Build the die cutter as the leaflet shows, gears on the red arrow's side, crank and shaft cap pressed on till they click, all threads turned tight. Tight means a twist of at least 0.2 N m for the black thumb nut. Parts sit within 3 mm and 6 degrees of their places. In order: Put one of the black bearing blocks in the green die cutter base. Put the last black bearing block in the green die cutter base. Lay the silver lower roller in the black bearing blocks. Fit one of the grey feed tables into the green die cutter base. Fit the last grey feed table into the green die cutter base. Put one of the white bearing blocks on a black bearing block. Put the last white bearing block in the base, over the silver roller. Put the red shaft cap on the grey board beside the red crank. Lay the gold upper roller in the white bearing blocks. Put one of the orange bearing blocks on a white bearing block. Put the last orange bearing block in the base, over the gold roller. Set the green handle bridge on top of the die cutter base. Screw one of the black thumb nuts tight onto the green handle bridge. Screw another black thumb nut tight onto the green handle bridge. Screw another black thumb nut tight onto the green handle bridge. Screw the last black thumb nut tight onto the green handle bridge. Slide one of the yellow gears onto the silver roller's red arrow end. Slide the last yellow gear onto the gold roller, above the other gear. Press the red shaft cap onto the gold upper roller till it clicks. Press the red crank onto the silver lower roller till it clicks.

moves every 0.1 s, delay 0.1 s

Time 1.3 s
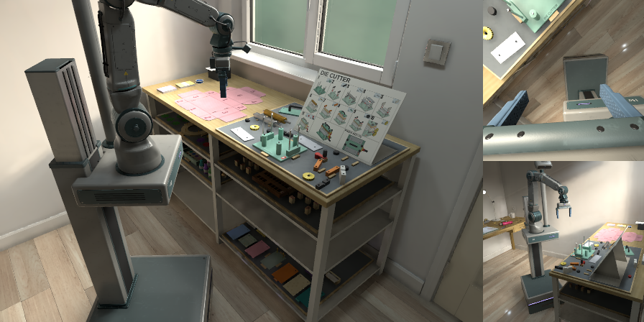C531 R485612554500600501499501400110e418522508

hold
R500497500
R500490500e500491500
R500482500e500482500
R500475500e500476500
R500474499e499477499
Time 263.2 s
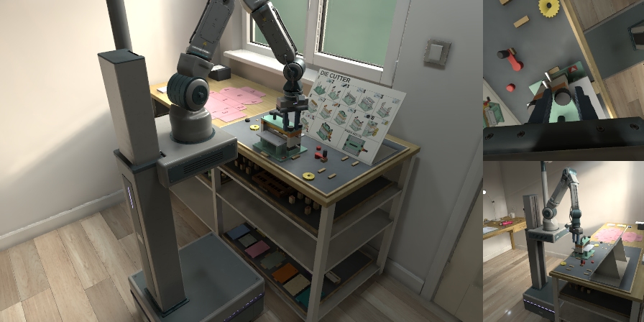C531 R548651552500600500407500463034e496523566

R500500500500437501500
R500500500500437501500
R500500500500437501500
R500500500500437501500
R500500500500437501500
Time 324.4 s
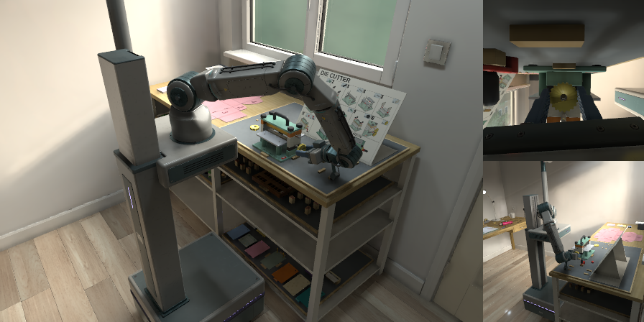C531 R560671547446534577421511440041e542580495

hold
R499500501
R498499503
R497499505
R496499506
R496500505
R496500505
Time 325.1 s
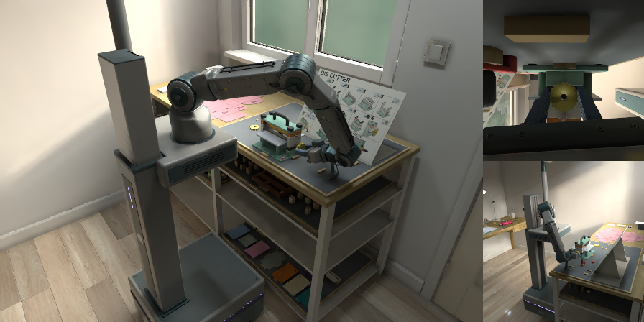C531 R559671549446534577421510440041e542580496

R496500504
R496500505
R496500505
R496500505
R496500505
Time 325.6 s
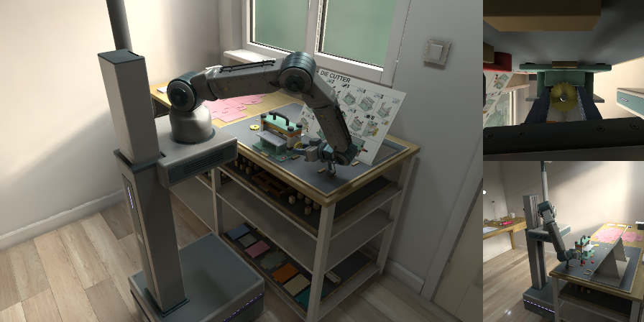C531 R558671552446534577421510440041e542579497

R496500504
R497500503
hold
hold
hold
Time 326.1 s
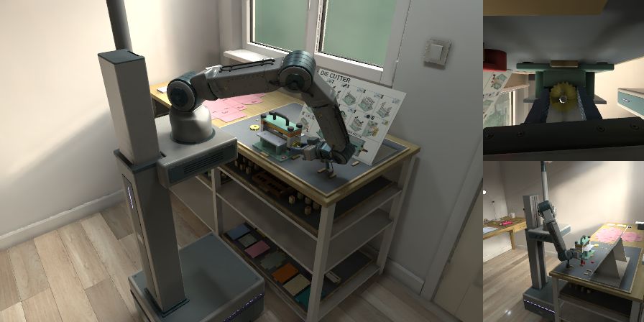C531 R556671553446534577421510440041e542578497

R500500500500500500510
R500500500500501500509
hold
hold
hold
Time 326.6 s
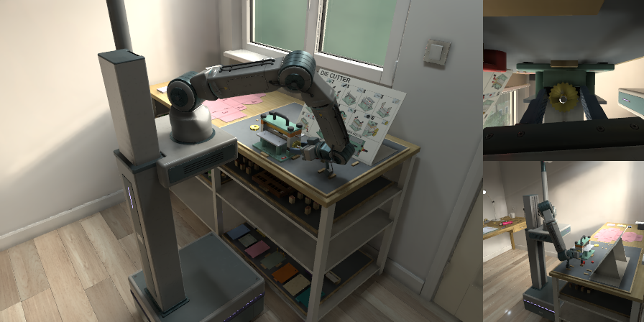C531 R556671553447534578420510441050e542578497

hold
R508500491
R516498483500499499500
R524491481498498496500
R527482489497496493500
R525471507495494489500
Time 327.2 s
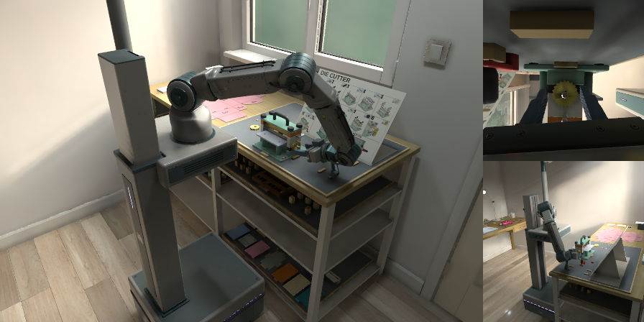C531 R561669548447536577421512440050e542578496

R519464524494493487500
R515460534494492485500
R511461536494492484500e488459526
R506466538494493485500
R498471540494494487503
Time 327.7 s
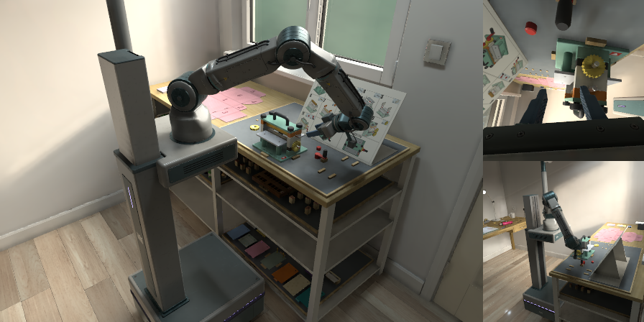C531 R571652558448555565433521429050e539561508

R484484543496495490500
R473495545497496492500
R466502544498497494500
R465502544497497494500
R464503544497497494500
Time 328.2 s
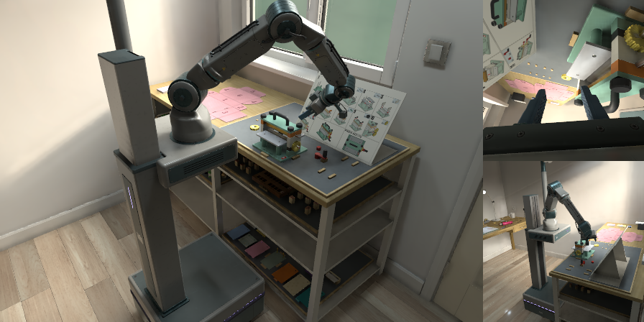C531 R564645580454569556443526422053e532546521

R464503544497497493500
R464504543497496492500
R464505541496495490500
R463508538494493485500
R462513534491490480503
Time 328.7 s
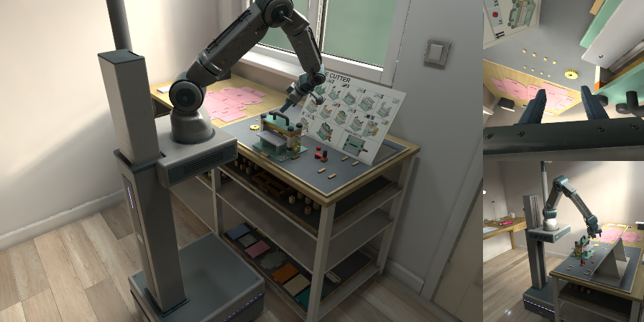C531 R546647603460578548452527417053e526538535

R463518528488487473500
R465521522487485469500e457481552
R472518516489486471500e458486547
R479514511491488477500e462492542
R485513508492490481500e460495542
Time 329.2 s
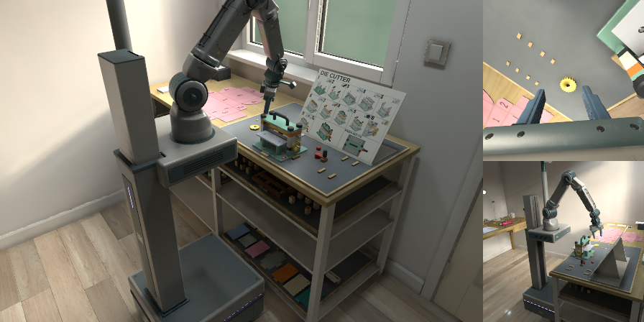C531 R529656617491597524483522404056e508529560

R485513507492491482500e455499544
R485514507492492482503e449503546
R485515507492492483500e445508548
R486518507493492483500e440514549
R488518506494493485500
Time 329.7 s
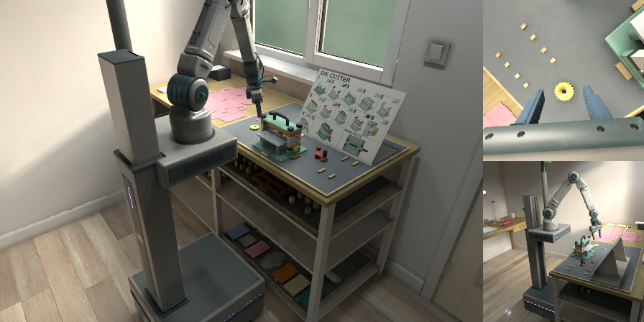C531 R522663621519598510503509400059e487529582

R491520505495495489500
R496517502497497494500
R499510501
R500503500500500499500
hold
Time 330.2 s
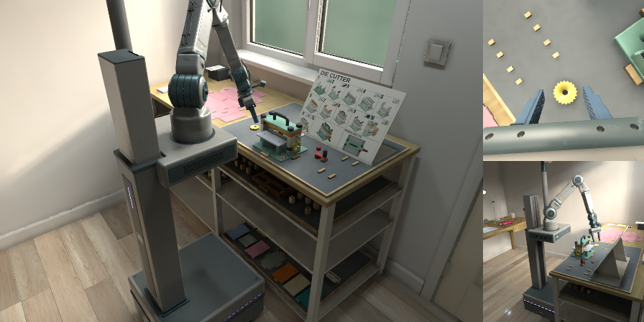C531 R518671624533594505512501401059e468537599

hold
R500508499
R500517498500499500500
R499523499
R500522500
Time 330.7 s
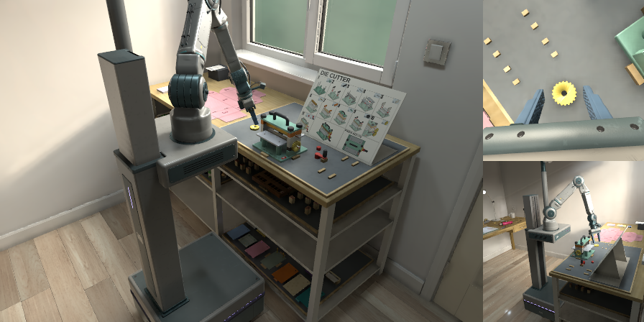C531 R518675623534594505512501401059e467540602

R500516499
R500510499
hold
hold
hold
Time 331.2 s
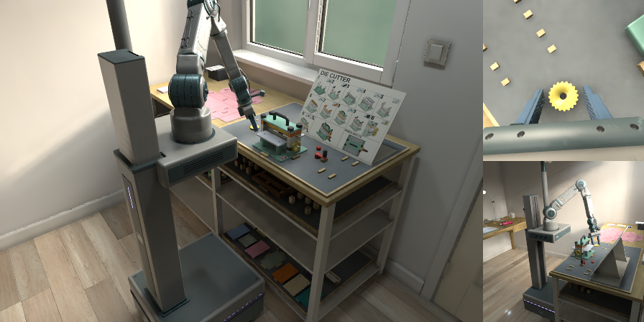C531 R518682623534594505512501401059e465547607

R500500499500500500460
R500500500500500500460
R500500500500500500460
R500500500500500500490
R500500500500500500490
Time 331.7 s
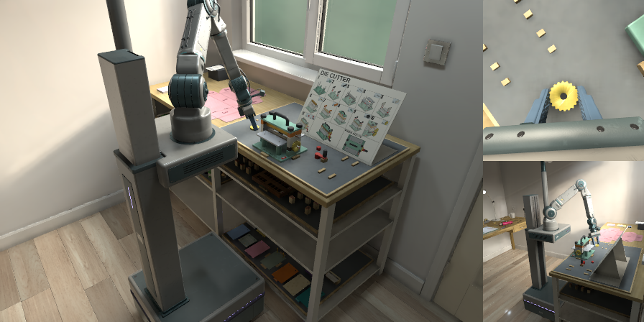C531 R518682624534594505512501401041e465547607

R500500500500500500490
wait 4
R505492498501501502500
R511484495501502504500
R519480491503504508500
R525482489504505510500
R529482489505506512500e572480450
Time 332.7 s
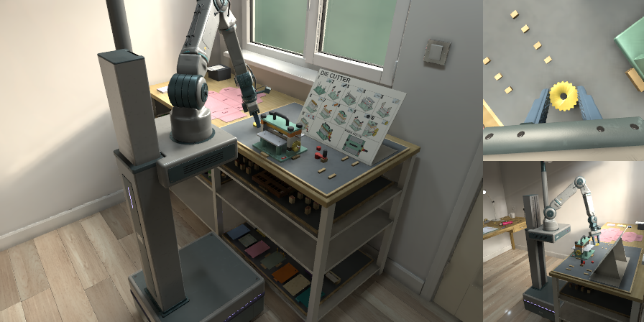C531 R522677621529595506509503400041e476541600

R530481489505506512500e568485445
R530480488505506513500e561490443
R532480488506506513500e553494443
R536478485506507515500e547498442
R539476482507508516500e541502442
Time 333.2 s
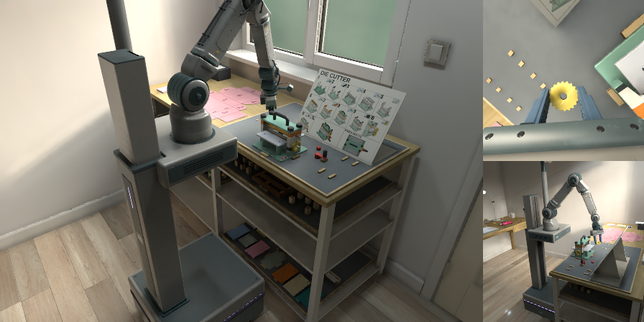C531 R536667615510599513497513401041e506533573

R541475478507509518500e539506441
R540477474508510519500
R539480468508510520500
R536484463509511521500
R532489458509511521500
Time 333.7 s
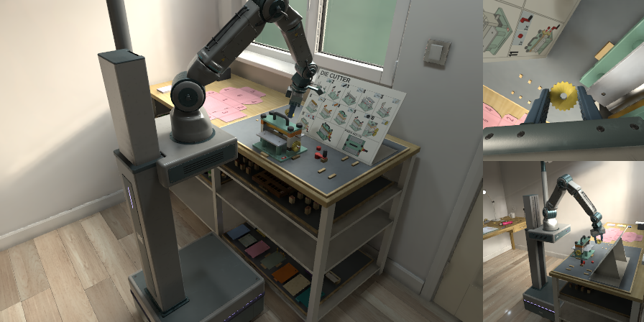C531 R557655600480594529474524406041e524537543

R527493454508511521500
R521498451508510520500
R517502449508509519500
R513506447508509519500
R510508447507509519500e513532458
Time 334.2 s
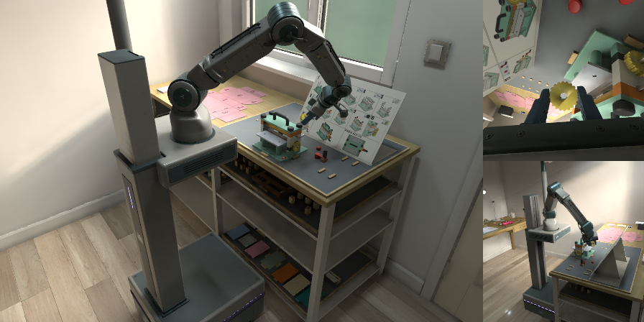C531 R568652576458576549450526417041e534549519

R508509447507509518500
R507509447507509518500
R505510447508510519500
R500510452508510520500
R486510469508510520500
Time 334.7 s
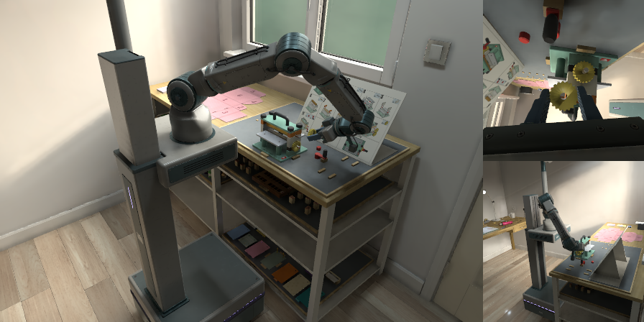C531 R570657548447551567430518431041e538566499

R475508489507508517500
R473505507504505511500
R480502513
R489500511
hold
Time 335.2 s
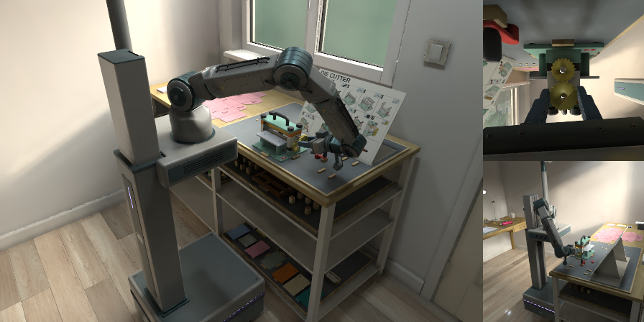C531 R560660546445534577421508440041e538574491

hold
hold
hold
R499500501
R498499503
R497499505
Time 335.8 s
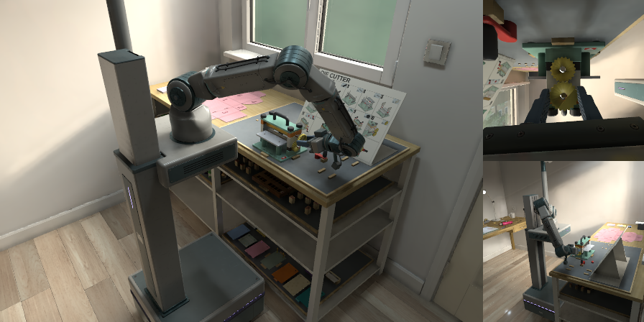C531 R560660547445534576421508440041e538573491

R497499506
R497500505
R496500505
R496500505
R496500505
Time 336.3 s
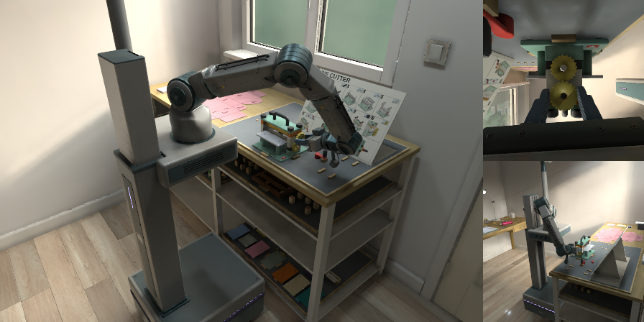C531 R559659550445534576421508440041e537572492

R495500506e498500497
R496500506e498499497
R496500505e499499499
R496500505e500498501
R497500504e499498500
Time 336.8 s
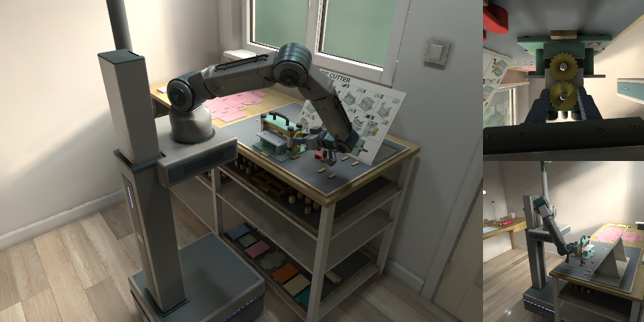C531 R557659552445534576421508440041e537571491

R498500502e500499501
hold
hold
R500500500500500499510
R500500500500500499509
hold
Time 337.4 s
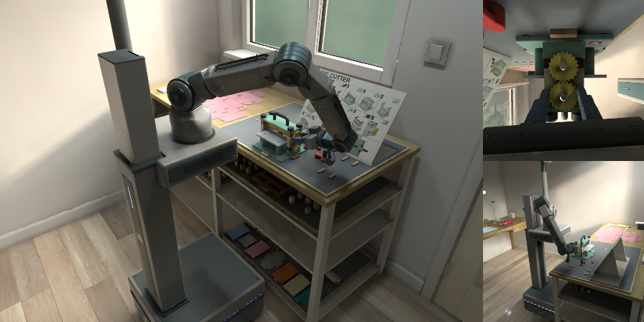C531 R556659553445534576421509440041e537571492

hold
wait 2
R507500491
R515501484499501499497
R522504489490501492500
R523507502479501484500
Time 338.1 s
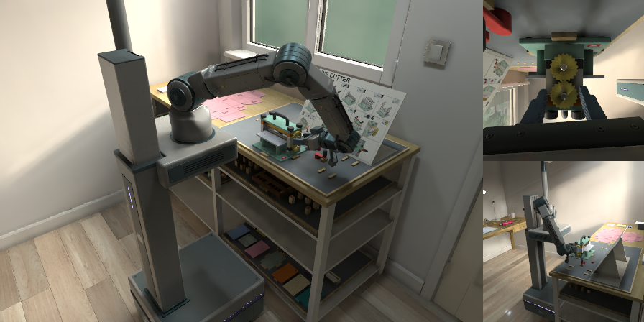C531 R559659550446535576421509440047e537572491

R523508516470501477500
R521509521465502474495
R521508523464502472500
R521507523464502472497
R522506523464502472500e478467579
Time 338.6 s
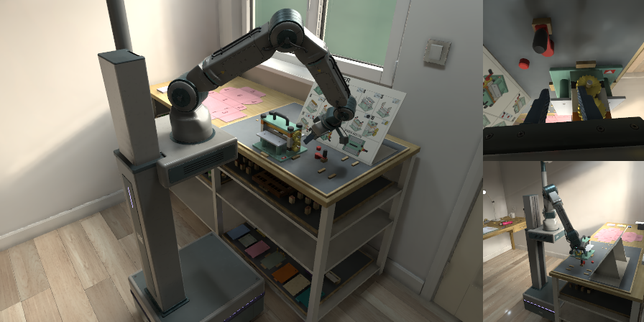C531 R570664556469583546421505438042e533549514

R522506522464502473500e478479581
R521507521466502474500e479493584
R519509520469501475497e479505586
R515512516476501481500e483514573
R510514510484501487500
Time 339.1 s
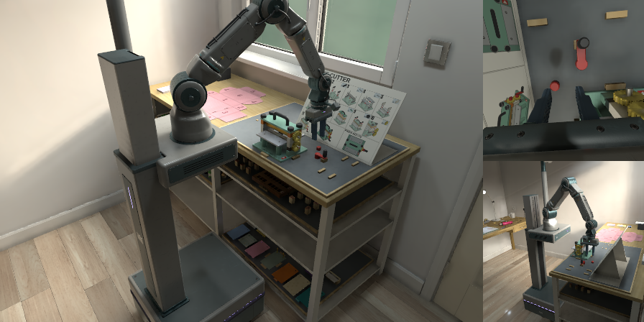C531 R581667566510599488420501439036e524541555

R505511502492501494500
R502505500497500498500
hold
hold
hold
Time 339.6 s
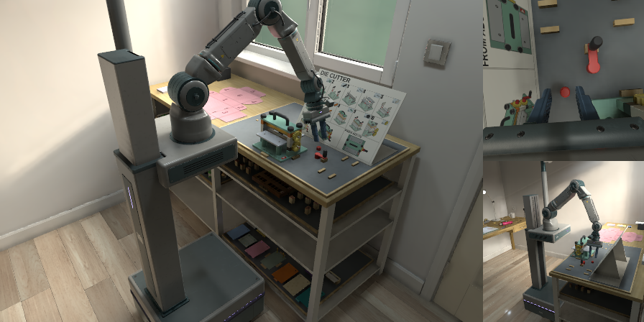C531 R584671569521594474420501440036e522546569

R500509499499500500500
R500517498
R500523499
R500521499
R500516499
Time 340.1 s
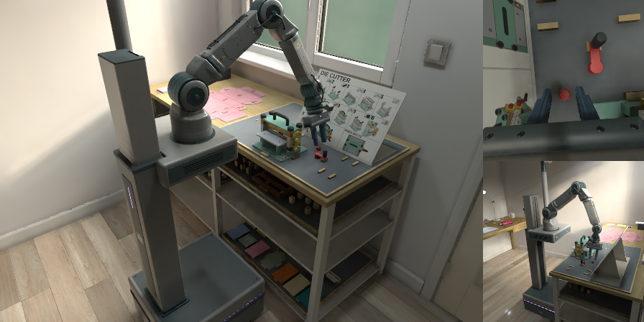C531 R584676569521594473420500440036e524550572

R500510500
R500505500
hold
R500500500
R500500500500500500464
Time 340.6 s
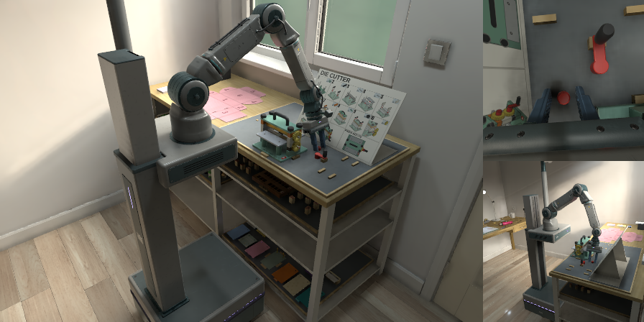C531 R584682568521594473420500440036e525553574

hold
R500500500
hold
hold
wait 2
R499490499502500501500
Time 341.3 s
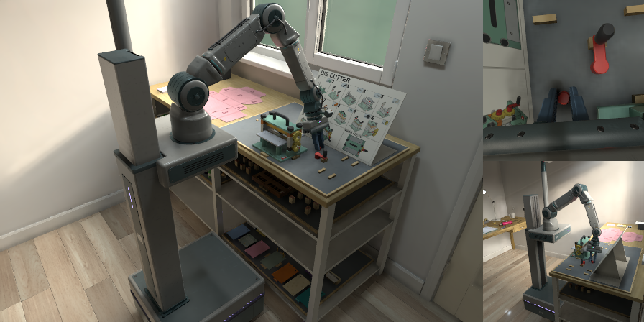C531 R584682568521594473420500440018e525553574

R497482497505500504500
R492481490512500511500e512478447
R488487483520500518500e521483423
R486489479527500523500e524491409
R483488478530500525500e521501408
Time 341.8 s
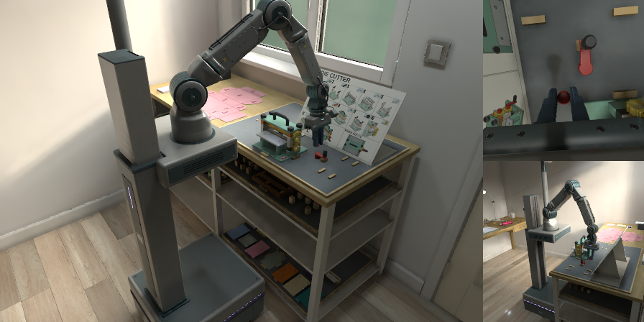C531 R581675565509599488420499440018e528546556

R482487478532500526500e519513407
R481486478534500527500e516526410
R481483477535501528500e514537416
R481482477534500529500e511545427
R480481478533500528500
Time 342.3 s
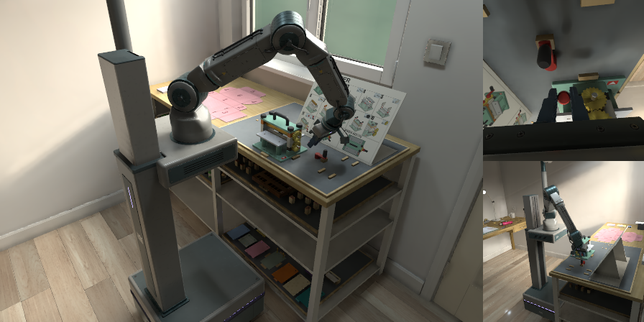C531 R570667553465581547420500440018e535554512

R479482481532500527500
R480484488527500522500
R482489497518500515500
R487494502510500509500
R493498502
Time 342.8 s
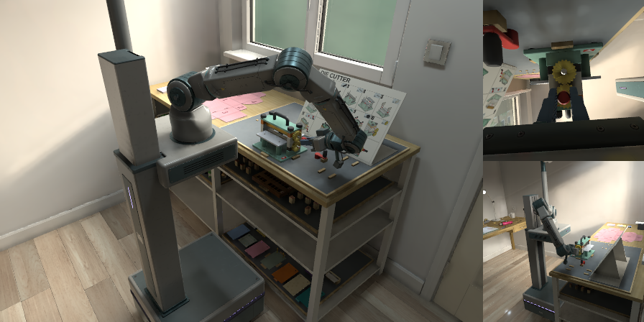C531 R561660547444537574420501439018e537574490

hold
hold
R499500501
R498500502
R497499504
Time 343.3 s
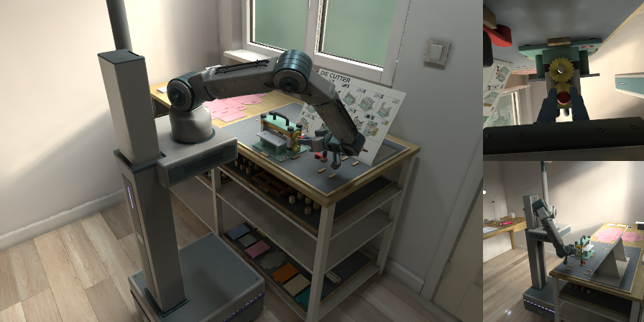C531 R560660548443534575420500439018e537575489

R497499505500500499500
R496500505
R496500505
R497500504
R498500503
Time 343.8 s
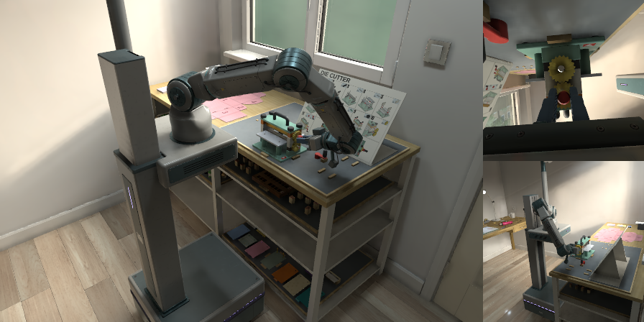C531 R558660550443535575420501440018e537574489

hold
hold
R498500502
R497500504
R496500505
R495500506
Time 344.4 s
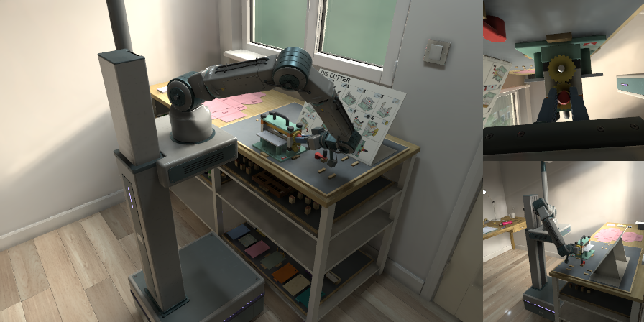C531 R558660551444535575420501440018e537573489

hold
R496500505
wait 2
R498500503
R499500501
R501500500
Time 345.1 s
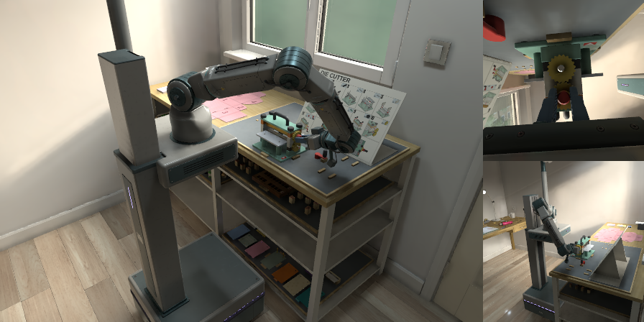C531 R557660551444535575420501440018e537573490

R502500498
R502500497
R502500498
R501500498
hold
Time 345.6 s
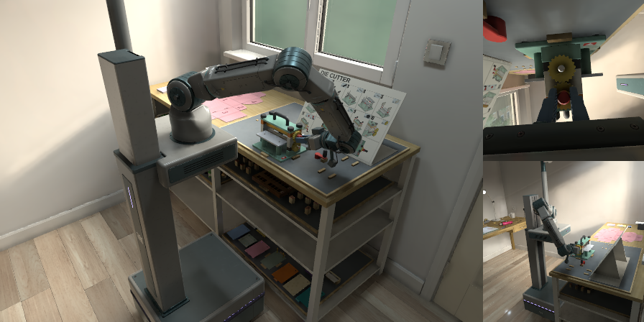C531 R558660551443535575421501439018e537574490

hold
R501500499
R500500500500500500510
hold
hold
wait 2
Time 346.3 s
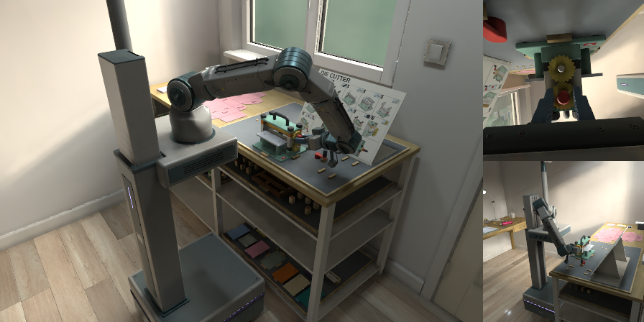C531 R558660550444534575420501440029e537574489

R500500501
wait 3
R506500492
R513500485498500499500
R518502486491500492500e497488503
R518503494482500485503e494468515
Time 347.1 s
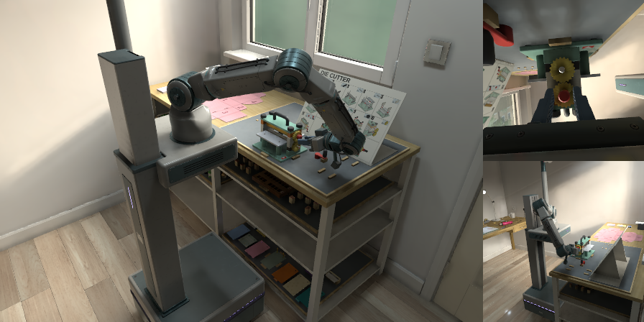C531 R561660547444537574420501440029e537574489

R517504503474500478500e489449529
R516504507470501475500e485442541
R516503509468501474500e482442549
R516503508468500474504
R516503508468500474500
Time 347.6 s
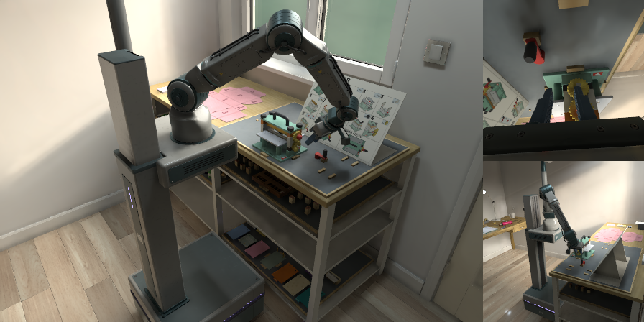C531 R569662548467584544420500440036e532552505

R516503507468500474500
R516504507469500474500e479475576
R515506507471500476500e481488574
R512510505479500482500e488499561
R507512503487500488503e494506546
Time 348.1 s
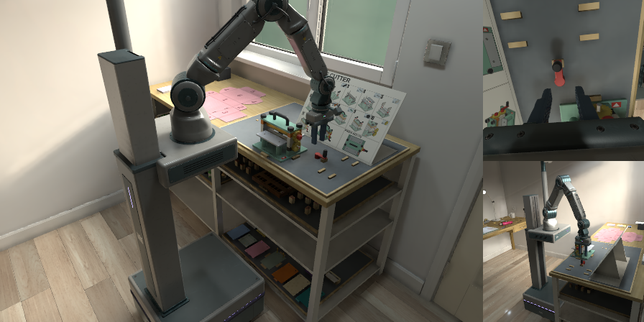C531 R577664552506600492420500440036e524536540

R503510500493500495500e499506525
hold
hold
hold
hold
hold
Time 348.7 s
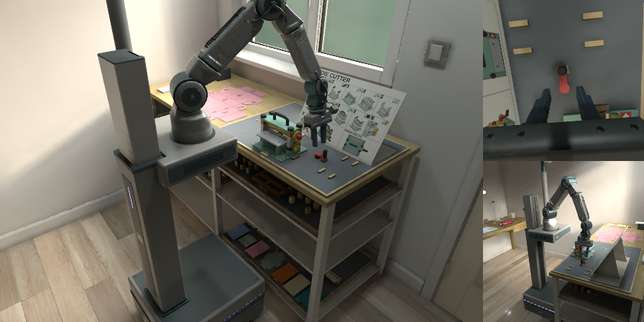C531 R579667552512598484420500441039e523538552

hold
R500510499
R500521499500499500500
R500530500
R500529500500498499500
R500523500
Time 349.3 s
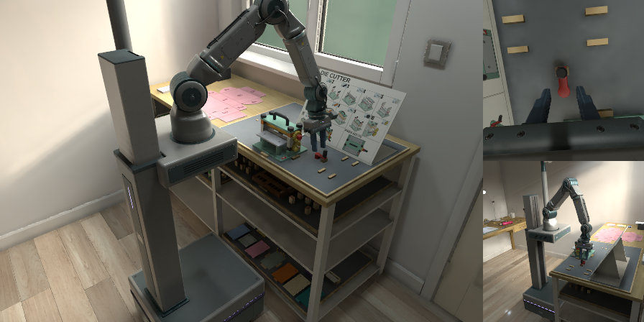C531 R579674552512598484420500440039e526543554

R500514500
R500506500
hold
hold
R500499500500500500461
